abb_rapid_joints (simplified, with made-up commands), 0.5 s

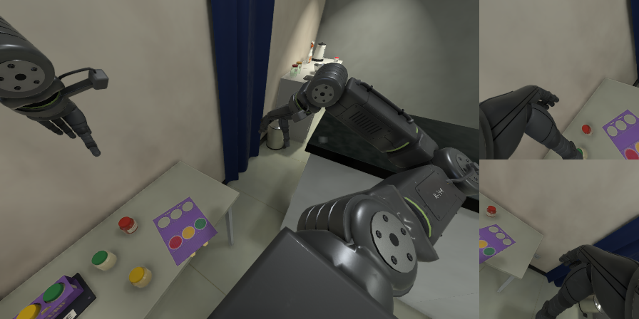R joints -63 66 90 132 87 -81 18, 338 -429 1207, 0 0 -100, 100 0 0, 81, tips 13 -10 103, 18 89 104, 3 90 105, -11 90 102, -24 88 86. L joints 134 11 -113 90 97 -69 76, 538 -29 1296, 0 0 -100, -100 0 0, 81, tips 13 10 103, 18 -89 104, 3 -90 105, -11 -90 102, -24 -88 86. Torso joints 837. Base. Head -44 44. Camera 114 -61 1511, 51 -50 -70, -70 -71 0
T_ROB_R: MoveAbsJ [-62.7,66.1,90.4,132.1,87.3,-81.1,18.5], v10, fine, tool0;
T_ROB_R: g_MoveTo 80.6;
T_ROB_R: Set_thumb [12.5,-10.3,103.3];
T_ROB_R: Set_index [17.8,89.0,104.3];
T_ROB_R: Set_middle [3.3,89.6,105.3];
T_ROB_R: Set_ring [-10.5,89.9,102.2];
T_ROB_R: Set_little [-23.7,87.8,85.8];
T_ROB_L: MoveAbsJ [133.7,11.3,-113.0,90.1,97.0,-68.6,76.1], v10, fine, tool0;
T_ROB_L: g_MoveTo 80.6;
T_ROB_L: Set_thumb [12.7,10.4,103.3];
T_ROB_L: Set_index [17.7,-89.1,104.2];
T_ROB_L: Set_middle [3.3,-89.6,105.2];
T_ROB_L: Set_ring [-10.5,-90.1,102.1];
T_ROB_L: Set_little [-23.7,-87.9,85.7];
Set_torso [837.4];
Set_base [0.0,0.0,0.0];
Set_head [-44.4,43.8];

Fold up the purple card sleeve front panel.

T_ROB_R: MoveAbsJ [-62.6,66.4,90.7,132.8,87.2,-81.5,19.3], v300, fine, tool0;
T_ROB_L: MoveAbsJ [134.0,12.1,-113.1,90.9,96.9,-68.4,76.2], v400, fine, tool0;
Set_base [40.1,-70.3,-11.1];
